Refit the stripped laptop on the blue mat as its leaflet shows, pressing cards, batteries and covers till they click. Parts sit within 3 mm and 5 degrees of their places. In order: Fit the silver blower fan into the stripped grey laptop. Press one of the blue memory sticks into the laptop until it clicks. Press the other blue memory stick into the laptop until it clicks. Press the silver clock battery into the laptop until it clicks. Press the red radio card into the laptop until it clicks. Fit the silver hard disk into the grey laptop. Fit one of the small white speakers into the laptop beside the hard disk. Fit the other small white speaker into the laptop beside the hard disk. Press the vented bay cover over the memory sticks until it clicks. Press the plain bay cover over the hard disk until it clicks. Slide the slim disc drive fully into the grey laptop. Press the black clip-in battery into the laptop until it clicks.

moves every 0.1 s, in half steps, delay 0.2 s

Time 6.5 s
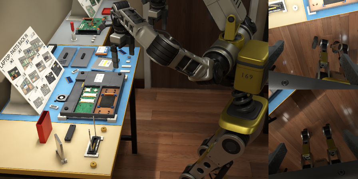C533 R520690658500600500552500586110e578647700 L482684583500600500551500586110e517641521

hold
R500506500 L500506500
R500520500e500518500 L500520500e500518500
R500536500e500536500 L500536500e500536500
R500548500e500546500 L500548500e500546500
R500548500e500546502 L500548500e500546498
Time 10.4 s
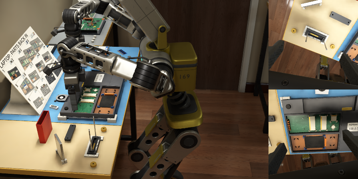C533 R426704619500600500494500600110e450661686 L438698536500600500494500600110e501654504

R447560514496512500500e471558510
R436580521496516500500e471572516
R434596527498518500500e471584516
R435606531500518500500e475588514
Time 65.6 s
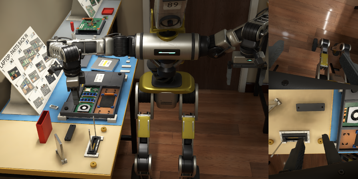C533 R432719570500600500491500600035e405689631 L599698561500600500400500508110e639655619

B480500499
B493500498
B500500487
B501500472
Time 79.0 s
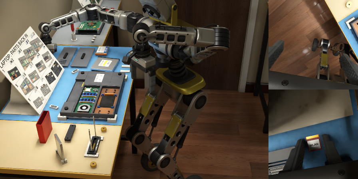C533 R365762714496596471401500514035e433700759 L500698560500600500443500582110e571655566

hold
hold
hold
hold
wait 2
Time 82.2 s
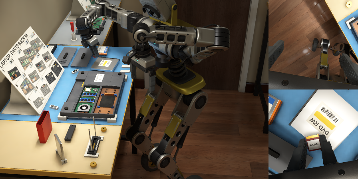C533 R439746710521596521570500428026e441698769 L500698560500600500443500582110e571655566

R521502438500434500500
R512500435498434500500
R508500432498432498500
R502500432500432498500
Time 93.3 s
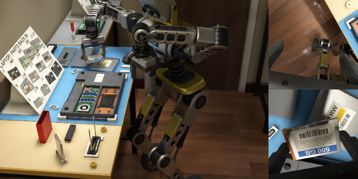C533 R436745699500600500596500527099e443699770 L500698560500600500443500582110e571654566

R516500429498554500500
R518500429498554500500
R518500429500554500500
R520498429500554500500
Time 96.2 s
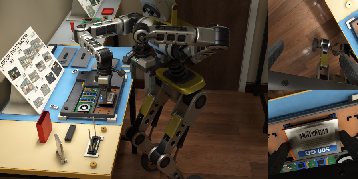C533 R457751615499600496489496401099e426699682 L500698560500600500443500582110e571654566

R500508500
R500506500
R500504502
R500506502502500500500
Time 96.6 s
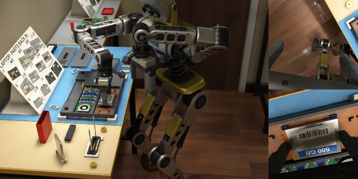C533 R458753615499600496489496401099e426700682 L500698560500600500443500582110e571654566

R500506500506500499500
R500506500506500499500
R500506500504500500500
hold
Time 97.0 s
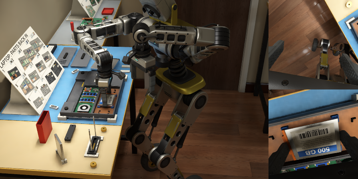C533 R458754615500600499489499401099e426700681 L500698560500600500443500582110e571654566

hold
R500502500500500500510
R500500500500500500507
hold
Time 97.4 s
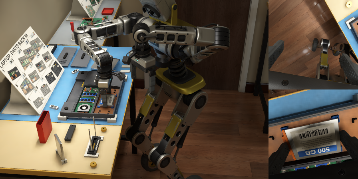C533 R458754615500600500488500401109e427701680 L500698560500600500443500582110e571654566

hold
hold
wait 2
R498482500
R492464501500500500460
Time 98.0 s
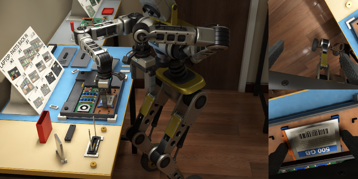C533 R458754615500600500489500401106e427700680 L500698560500600500443500582110e571654566

R458460500500508500460
R420470497500516500460
R390482497500522500466
R380492498500526500500
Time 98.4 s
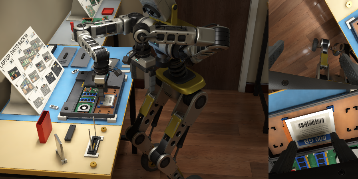C533 R449747615500600500483500401055e425697683 L500698560500600500443500582110e571654566

R376498498500530500500
R374500497500528502500
R374502497500524502500
R376502498500518502500
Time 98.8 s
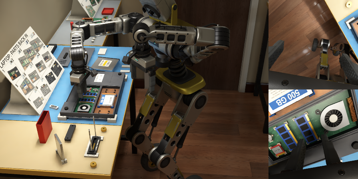C533 R423746615501600500464501407032e424696686 L500698560500600500443500582110e571654566

R384502496
R396504497
R422506497498500502500
R446508497
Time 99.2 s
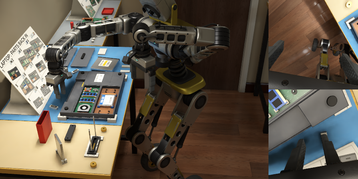C533 R398746615501600501456501410032e427696680 L500698560500600500443500582110e571654566

R472506496
hold
hold
hold
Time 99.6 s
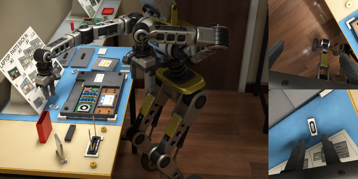C533 R391748614500600500456500410032e430697675 L500698560500600500443500582110e571654566

R502512498
R506524497
R508532497
R506530497500502500500
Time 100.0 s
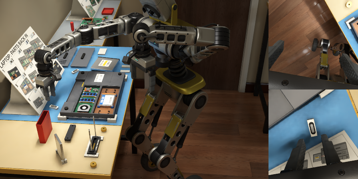C533 R392750614500600500456500410032e429698675 L500698560500600500443500582110e571654566

R506530497
R506530495
R504532496
R502530498
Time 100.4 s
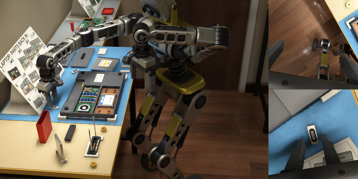C533 R393757613500600500455500411032e429701675 L500698560500600500443500582110e571654566

R502524500
R500514500
R500506500
hold
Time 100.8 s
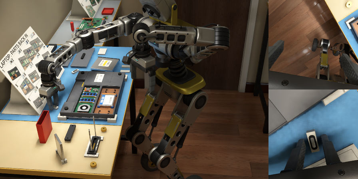C533 R393762613500600500455500411032e430704675 L500698560500600500443500582110e571654566

hold
hold
R500500500500500500468
hold
hold
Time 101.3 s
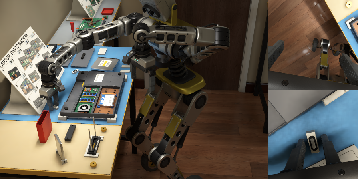C533 R393762613500600500455500411029e430704675 L500698560500600500443500582110e571654566

hold
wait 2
R500480500
R504454498
R518426496500498500500
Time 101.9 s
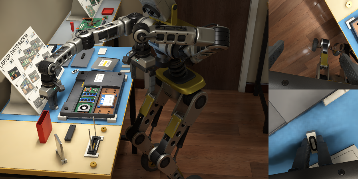C533 R393762613500600500455500411015e430703675 L500698560500600500443500582110e571654566

R541416487500494500500
R576440476502488500500
R609476467502482500500
R628496461500478498500
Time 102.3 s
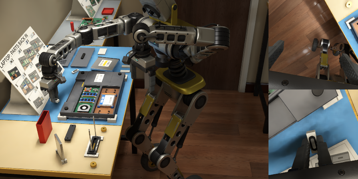C533 R399746611499600499458499409015e428696677 L500698560500600500443500582110e571654566

R630500459500478498500
R630502459500478498500
R628502461500476500500
R622504462500478500500
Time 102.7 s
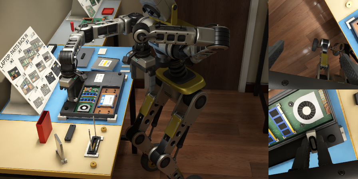C533 R426745603500600500472500404015e431696673 L500698560500600500443500582110e571654566

R611510465500482500500
R582518475500488498500
R553520484
R525512492498498498500
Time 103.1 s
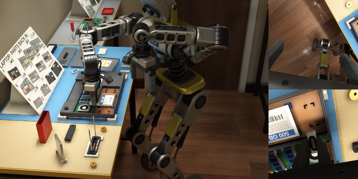C533 R451747595499600500487500401015e437697665 L500698560500600500443500582110e571654566

hold
hold
R500512500
R500524498
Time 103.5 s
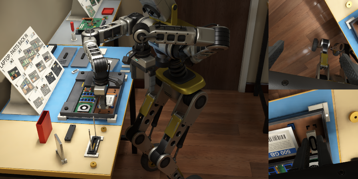C533 R455749594500600500489500401015e438697664 L500698560500600500443500582110e571654566

R500526498
R500518500
R500514502
R498510500
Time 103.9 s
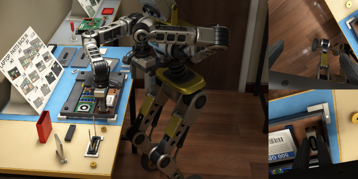C533 R455753593500600500489500401015e438700664 L500698560500600500443500582110e571654566

R500510500
R500508500
R500508500
R500506500
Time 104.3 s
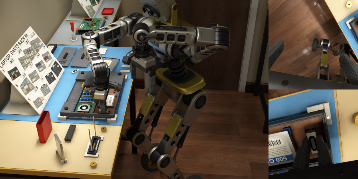C533 R455755593500600500488500401015e438701664 L500698560500600500443500582110e571654566

hold
hold
R500502500502500500510
R500500500502500500508
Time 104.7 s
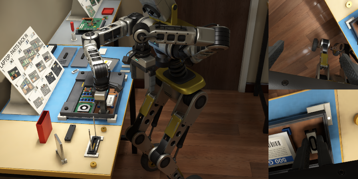C533 R455756593500600499489500401015e438701664 L500698560500600500443500582110e571654566

hold
hold
hold
hold
hold
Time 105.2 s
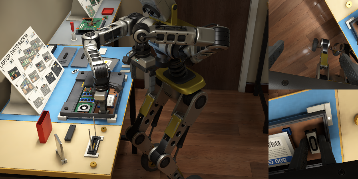C533 R455756593500600500489500401023e439701663 L500698560500600500443500582110e571654566

R500480500
R498460506500498500500
R483454537500492500500
R464462573500484500509
R449476600500476500500
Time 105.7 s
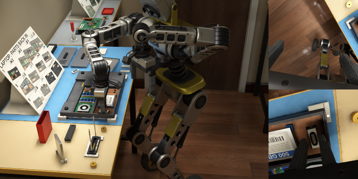C533 R454750596500600500491500400023e436698666 L500698560500600500443500582110e571654566

R444490614500470500500
R442498620500466500500
R442500622502464500500
R442502622502462498500
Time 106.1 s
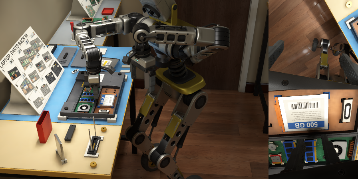C533 R442746619499600499511499401032e423697689 L500698560500600500443500582110e571654566

R442502622502462498500
R442502622502462500500
R442500622502462500500
R442500620502462500500
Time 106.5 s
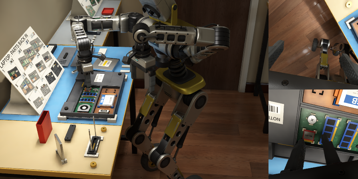C533 R430746644500600499538500407032e418698716 L500698560500600500443500582110e571654566

R442500620502462500500e526498623
R442502620500464500500e535500613
R442500618500466500500e543504608
R444502612502470500500e546502594
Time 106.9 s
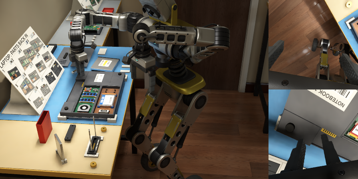C533 R418746670500600499562500421032e423699742 L500698560500600500443500582110e571654566

R449504602502474500500
R461506577502480500500
R474508552502488500500
R486506525500494500500
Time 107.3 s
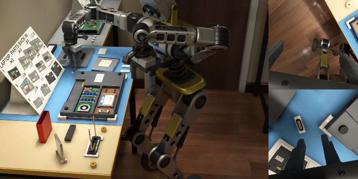C533 R407747691500600500575500434032e432699759 L500698560500600500443500582110e571654566

hold
R500500502
hold
R502502500
